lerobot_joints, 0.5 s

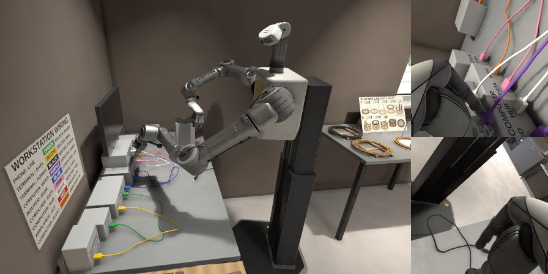R joints 54 82 -63 124 123 -67 -98, 439 -284 218, 14 15 -98, -73 68 0, 17, tips 15 27 134, 16 74 135, 7 47 80, -11 44 71. L joints 51 15 -55 75 33 -46 -24, 764 -59 123, 53 11 -84, -22 98 0, 6, tips 16 -35 134, 17 -65 136, 7 -49 67, -11 -47 60. Torso joints 788. Base. Camera 299 1075 776, 5 -91 -42, -100 -7 1
{"right_j1.pos": 54.2, "right_j2.pos": 82.3, "right_j3.pos": -63.2, "right_j4.pos": 124.5, "right_j5.pos": 123.1, "right_j6.pos": -67.0, "right_j7.pos": -98.1, "right_grip.pos": 16, "right_thumb_x.pos": 14.8, "right_thumb_y.pos": 27.5, "right_thumb_z.pos": 134.3, "right_index_x.pos": 16.4, "right_index_y.pos": 74.3, "right_index_z.pos": 135.5, "right_middle_x.pos": 6.7, "right_middle_y.pos": 46.8, "right_middle_z.pos": 79.8, "right_ring_x.pos": -10.9, "right_ring_y.pos": 43.8, "right_ring_z.pos": 71.3, "left_j1.pos": 51.0, "left_j2.pos": 14.9, "left_j3.pos": -55.4, "left_j4.pos": 74.9, "left_j5.pos": 32.6, "left_j6.pos": -46.0, "left_j7.pos": -23.6, "left_grip.pos": 5, "left_thumb_x.pos": 16.0, "left_thumb_y.pos": -35.0, "left_thumb_z.pos": 133.8, "left_index_x.pos": 17.1, "left_index_y.pos": -65.1, "left_index_z.pos": 135.7, "left_middle_x.pos": 7.5, "left_middle_y.pos": -48.6, "left_middle_z.pos": 67.4, "left_ring_x.pos": -10.8, "left_ring_y.pos": -46.6, "left_ring_z.pos": 59.9, "t1.pos": 787.6, "forward.pos": 0.0, "left.pos": 0.0, "turn_left.pos": 0.0}

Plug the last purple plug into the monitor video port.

{"right_j1.pos": 54.2, "right_j2.pos": 82.3, "right_j3.pos": -63.2, "right_j4.pos": 124.5, "right_j5.pos": 123.1, "right_j6.pos": -67.0, "right_j7.pos": -98.2, "right_grip.pos": 16, "right_thumb_x.pos": 14.6, "right_thumb_y.pos": 27.5, "right_thumb_z.pos": 134.3, "right_index_x.pos": 16.1, "right_index_y.pos": 74.6, "right_index_z.pos": 135.4, "right_middle_x.pos": 6.5, "right_middle_y.pos": 47.0, "right_middle_z.pos": 80.1, "right_ring_x.pos": -10.9, "right_ring_y.pos": 44.1, "right_ring_z.pos": 70.5, "left_j1.pos": 51.3, "left_j2.pos": 15.2, "left_j3.pos": -55.7, "left_j4.pos": 74.1, "left_j5.pos": 34.0, "left_j6.pos": -44.0, "left_j7.pos": -25.8, "left_grip.pos": 0, "left_thumb_x.pos": 19.2, "left_thumb_y.pos": -46.1, "left_thumb_z.pos": 130.6, "left_index_x.pos": 18.9, "left_index_y.pos": -53.1, "left_index_z.pos": 131.8, "left_middle_x.pos": 7.4, "left_middle_y.pos": -48.6, "left_middle_z.pos": 67.4, "left_ring_x.pos": -10.7, "left_ring_y.pos": -45.9, "left_ring_z.pos": 60.0, "t1.pos": 787.6, "forward.pos": 0.1, "left.pos": 0.0, "turn_left.pos": 0.0}
